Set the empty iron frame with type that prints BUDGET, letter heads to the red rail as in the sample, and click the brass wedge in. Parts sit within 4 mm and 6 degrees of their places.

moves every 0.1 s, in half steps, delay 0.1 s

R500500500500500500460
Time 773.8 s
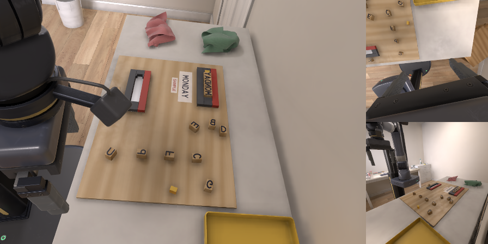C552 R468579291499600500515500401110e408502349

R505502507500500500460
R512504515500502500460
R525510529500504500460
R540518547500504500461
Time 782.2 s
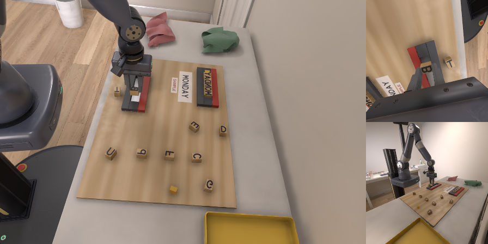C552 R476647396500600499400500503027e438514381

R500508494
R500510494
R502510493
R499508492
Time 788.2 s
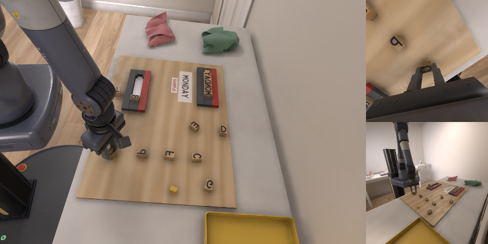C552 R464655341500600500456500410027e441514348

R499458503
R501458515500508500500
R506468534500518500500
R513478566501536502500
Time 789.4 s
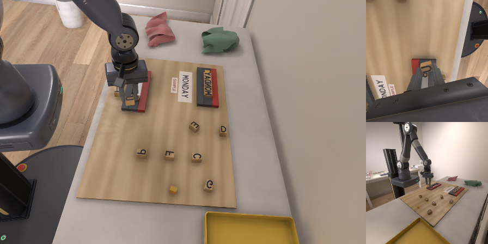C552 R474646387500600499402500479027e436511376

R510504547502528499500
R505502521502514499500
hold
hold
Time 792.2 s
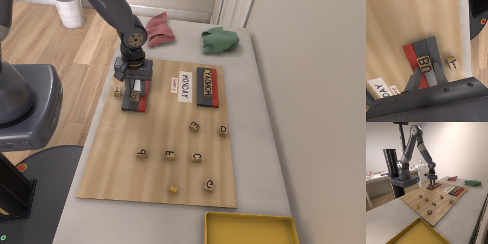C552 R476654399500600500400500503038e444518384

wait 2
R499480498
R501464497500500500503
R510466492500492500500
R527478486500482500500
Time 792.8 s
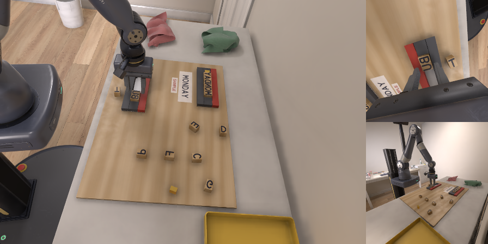C552 R476650398500600500400500503041e441515383

R555486474500466500500
R578492464500452500500
R597496455500442500500
R600496454500438500500
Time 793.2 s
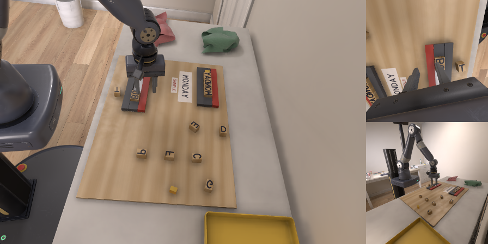C552 R488647393500600500402500478041e444516379

R606496452499434498500
R604498453499434498500
R605500450499432498500
R604500451500434500500
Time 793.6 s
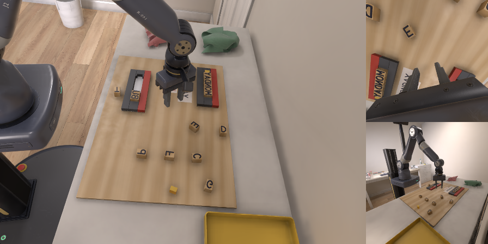C552 R511646383500600500424500435041e455524373

R606502452499434498500
R604506453499434498500
R597508455499438498500
R586510461499444498500
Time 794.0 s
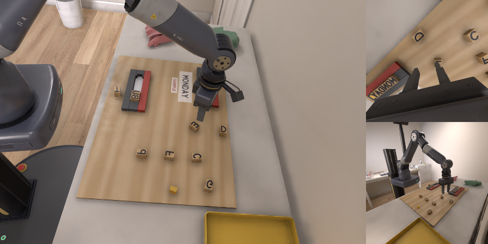C552 R534647372500600500464500407041e467536368

R562506472499460498500
R538502482499476498500
R516500492499488498500
hold
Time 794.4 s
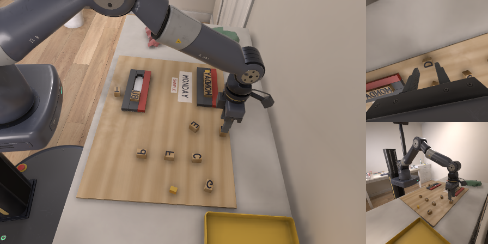C552 R549649366500600500495500400041e474548364

hold
hold
hold
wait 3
R497512499
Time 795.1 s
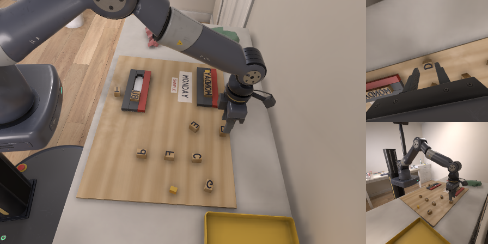C552 R549649366500600500497500400041e475548364

R497528497
R499528496
R499518498
R497508499502500499500
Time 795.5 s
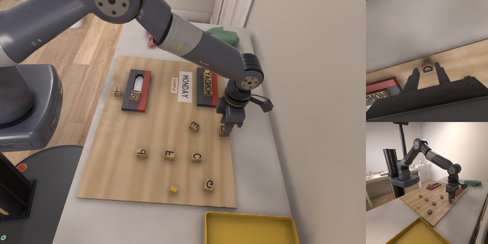C552 R549654365500600500497500400041e476551364

hold
hold
R500498500500500500478
hold
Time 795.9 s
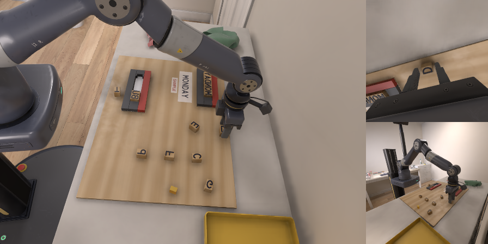C552 R549655365500600500497500400041e476551364

hold
hold
hold
hold
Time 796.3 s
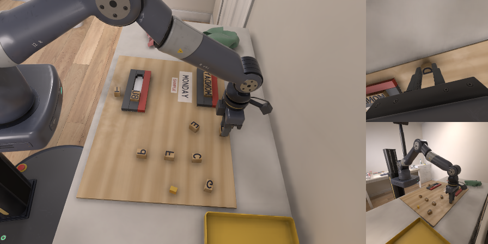C552 R549655365500600500497500400027e476551364

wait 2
R497478499
R496458499500498500500
R485454505500492500500
R469462515500482500500
R443472531500466500500
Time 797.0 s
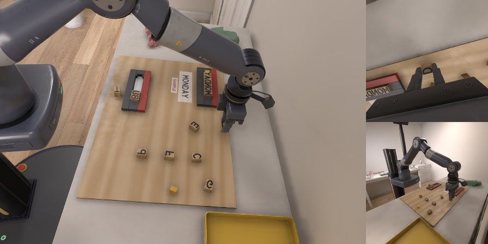C552 R548649366500600500500500400027e474547364

R419484541500452500500
R405492548500442500500
R396496554500436500500
R394498554498436501500
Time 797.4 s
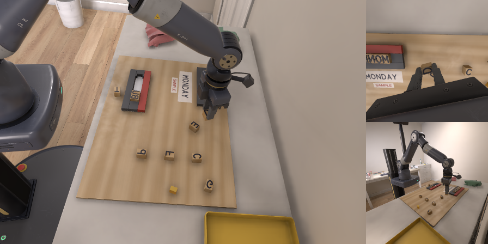C552 R532645374501600500533500406027e464533369

R394498554498436501500
R392498555501434502500
R392500555501434502500
R396502554500436500500
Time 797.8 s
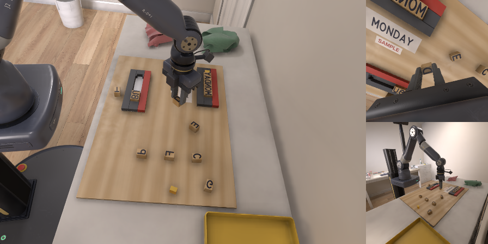C552 R509644387500600500575499434027e452522375

R394504554500436500500
R399506550501440502500
R410508545501446502500
R439506530501462502500
